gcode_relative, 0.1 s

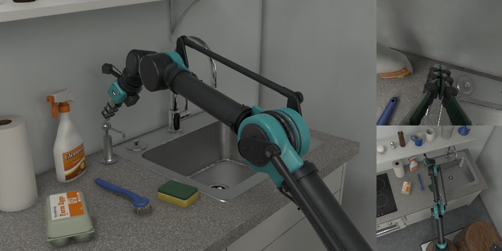R 59 -1051 1067, 4 -68 -74, -100 -6 0, 0. Camera 850 62 1561, -67 -65 -37, -69 72 -2

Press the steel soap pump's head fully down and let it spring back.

G91 G1 X0.1 Y-0.3 Z-2.6
